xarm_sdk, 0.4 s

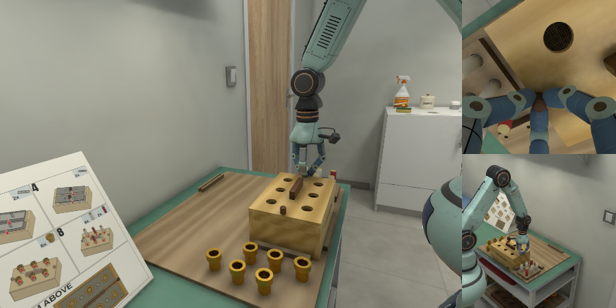R 383 68 118, -2 0 -100, 69 72 -1, 7, tips 0 -12 146, 11 6 145, -9 5 146. Base. Camera 42 701 399, 68 -66 -30, -71 -71 -5
arm.set_servo_cartesian([383.1, 68.1, 117.7, -179.3, -0.8, 136.5])
arm.set_gripper_position(44)
arm.move_thumb(0.0, -12.2, 145.9)
arm.move_index(11.0, 6.4, 145.4)
arm.move_middle(-8.6, 5.2, 145.8)
base.move(0.0, 0.0, 0.0)

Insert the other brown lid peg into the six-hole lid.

arm.set_servo_cartesian([383.0, 68.1, 117.9, -179.4, -0.7, 136.4])
arm.set_gripper_position(56)
arm.move_thumb(0.0, -14.5, 145.9)
arm.move_index(12.7, 8.0, 145.6)
arm.move_middle(-10.8, 6.3, 145.9)
base.move(0.1, 0.0, 0.0)
